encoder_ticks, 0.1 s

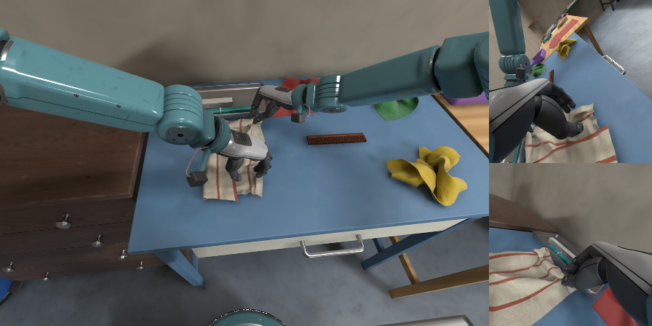R joints 108 25 -138 74 62 15 68, 650 -84 812, 5 47 -88, 81 49 31, 0, tips 15 41 125, 23 51 126, 4 47 126. L joints 114 15 -123 104 85 -22 14, 455 -44 829, 2 -1 -100, -21 98 -1, 31, tips 15 -24 124, 21 -70 125, 4 -70 125. Torso joints 218. Base. Head -6 54. Camera 179 -7 1261, 58 -6 -81, -10 -99 0
3276,2329,472,2888,2748,2217,2818,0,15,41,125,23,51,126,4,47,126,3350,2224,653,3230,3012,1796,2211,31,15,-24,124,21,-70,125,4,-70,125,218,0,0,2048,1983,2666

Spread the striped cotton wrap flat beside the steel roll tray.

3276,2328,468,2883,2715,2229,2847,0,17,60,118,20,39,121,5,42,122,3344,2210,658,3220,3048,1791,2158,32,15,-24,124,21,-70,125,4,-71,125,217,0,0,2048,1983,2666
